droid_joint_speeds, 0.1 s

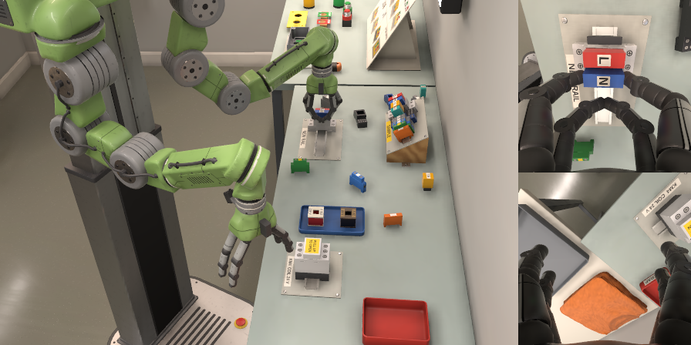R joints 1 -19 86 48 114 154 43, 486 -206 193, 0 0 -100, 35 94 0, 126, tips 18 -74 147, 18 74 147, -18 74 147, -18 -74 147. L joints 59 -19 48 81 57 -144 -158, 265 502 72, -1 0 -100, 91 41 -1, 37, tips 18 25 146, 18 -28 146, -18 -4 145, -18 5 145. Torso joints 802. Base. Camera 1037 -947 1142, -46 64 -62, 84 53 -7

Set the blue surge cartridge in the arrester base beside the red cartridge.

[-0.01, 0.01, 0.00, -0.01, 0.00, 0.00, 0.00, 0.00, 0.000, 0.000, 0.000, 0.000, 0.000, 0.000, 0.000, 0.000, 0.000, 0.000, 0.000, 0.000, 0.00, 0.04, -0.08, -0.01, -0.07, 0.09, -0.07, 0.82, 0.000, 0.000, 0.000, 0.000, 0.000, 0.000, 0.000, 0.000, 0.000, 0.000, 0.000, 0.000, 0.000, 0.000, 0.000, 0.00]
